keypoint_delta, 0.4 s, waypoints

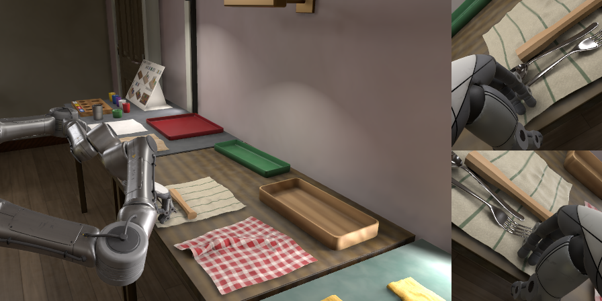R -214 608 1085, -9 100 -4, 88 10 47, 32, tips 15 27 135, 25 75 135, 6 74 135, -11 44 71. L -300 608 1253, -8 100 -5, -88 -9 -47, 32, tips 15 -27 135, 26 -76 136, 6 -75 135, -11 -43 71. Base. Camera 626, 0 34 94, 100 -1 0

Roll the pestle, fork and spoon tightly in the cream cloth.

R476501487510502505502498501t500500500i500500501m501501500r500500501 L473501485510503505502499501t500500499i499501499r500500500 B500500500
